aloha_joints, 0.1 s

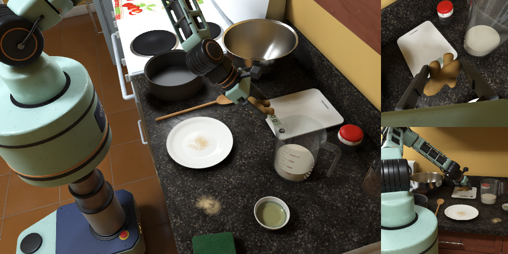R joints -25 67 -57 114 142 39 81, 636 -227 100, 64 -32 -70, -44 -90 1, 65. Torso joints 295. Camera 313 -808 743, 12 66 -74, 96 -26 -8
[-0.438, 1.178, -0.998, 1.990, 2.485, 0.681, 1.408, 0.81, 0.295]

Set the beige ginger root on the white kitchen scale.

[-0.375, 1.202, -0.954, 1.796, 2.397, 0.606, 1.481, 0.69, 0.295]
